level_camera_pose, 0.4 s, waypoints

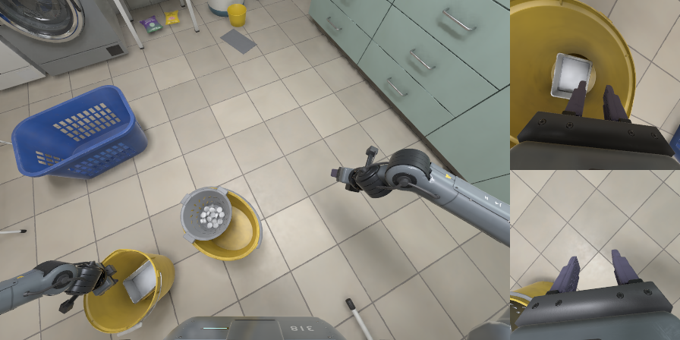R 330 648 232, 8 91 42, 98 0 -20, 60. L -566 822 -135, -27 95 -15, -70 -9 71, 34. Base. Head 0 69. Camera 1096, 0 93 36, 100 0 0
R582662308508591542598500480060 L358705216473595485430491571034 B500500500 E500500

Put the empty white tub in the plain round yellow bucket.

R583662308 L358684216473595485430491571094
